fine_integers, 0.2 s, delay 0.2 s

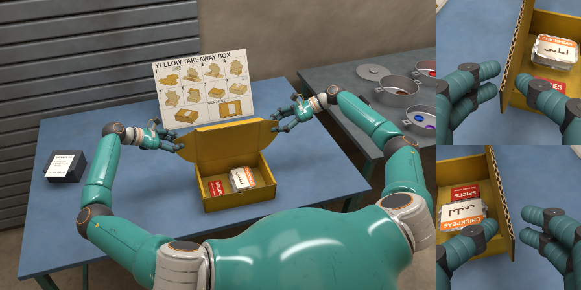R 627 -167 198, 14 83 -53, 99 -17 0, 19, tips 0 -18 145, 12 20 146, -12 18 147. L 619 184 200, 19 -82 -54, -97 -23 1, 14, tips 0 14 146, 12 -15 147, -12 -18 147. Base. Camera -307 228 1029, 72 -14 -68, -22 -98 -3
62724,-16670,19839,-17695,-14875,-9743,1937,0,-1790,14541,1152,1961,14629,-1151,1755,14657,61944,18436,19961,18232,-14417,9978,1372,0,1448,14595,1152,-1513,14705,-1151,-1756,14664,0,0,0

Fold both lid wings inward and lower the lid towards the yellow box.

62700,-16603,19804,-17785,-14827,-9718,557,0,-994,14541,1152,1338,14630,-1151,975,14661,61946,18338,20006,18228,-14418,9984,33,0,544,14598,1151,-578,14712,-1152,-977,14667,-6,0,1
